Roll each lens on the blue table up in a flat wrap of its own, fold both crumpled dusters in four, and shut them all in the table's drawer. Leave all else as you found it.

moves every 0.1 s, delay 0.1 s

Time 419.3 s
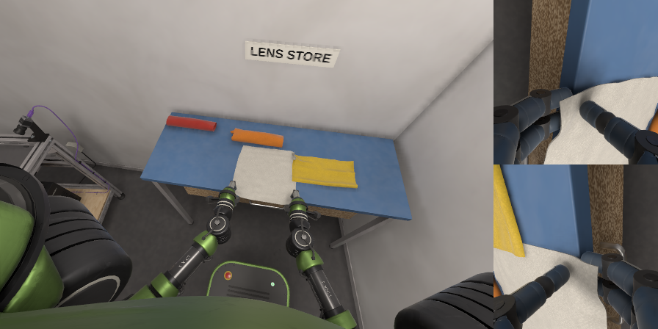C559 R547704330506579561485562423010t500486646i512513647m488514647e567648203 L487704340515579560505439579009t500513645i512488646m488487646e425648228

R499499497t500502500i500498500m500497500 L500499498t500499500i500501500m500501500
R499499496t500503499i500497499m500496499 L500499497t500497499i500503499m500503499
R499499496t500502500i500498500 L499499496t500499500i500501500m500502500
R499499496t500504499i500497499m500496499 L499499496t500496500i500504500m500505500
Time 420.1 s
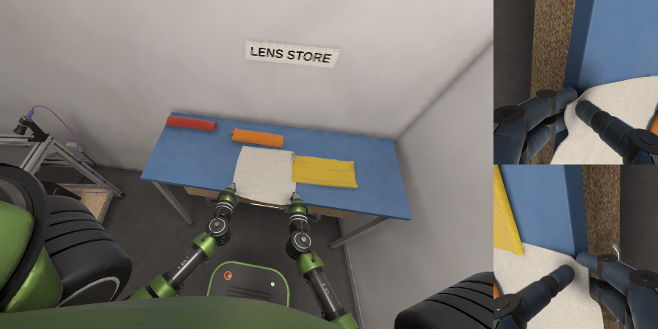C559 R546703328506579561485562423000t500491645i512508647m488507646e568648202 L487703339515579560505439579000t500508645i512493646m488493647e424648228

Rt500504500i500495500m500495500 Lt500495500i500505500m500506499
Rt500505500i500494500m500495500 Lt500498500i500506500m500506499
Rt500506499m500495499 Lt500492497i500506498m500507497
Rt500507497i500494497m500494497 Lt500485493i500511495m500513494
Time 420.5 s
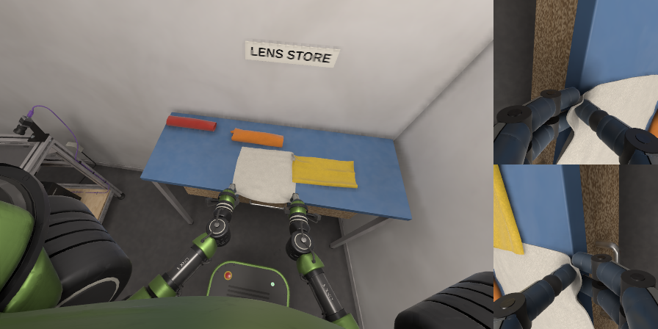C559 R547703328506579561485562423000t500492647i512505648m488505648e569648202 L487703338515579560505439579000t500508647i512496648m488495648e423648227

Rt500515493i500488494m500488494 Lt500479489i500515492m500517491
Rt500520489i500484492m500483492
Ri500484492
hold
